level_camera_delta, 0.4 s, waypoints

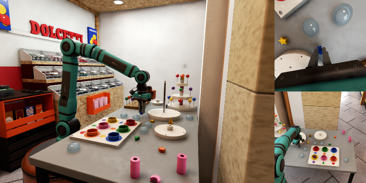R 34 284 1011, 0 100 0, -80 0 60, 15. Camera 1101, 0 15 99, 100 -1 0

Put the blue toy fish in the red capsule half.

R490467473500549500498
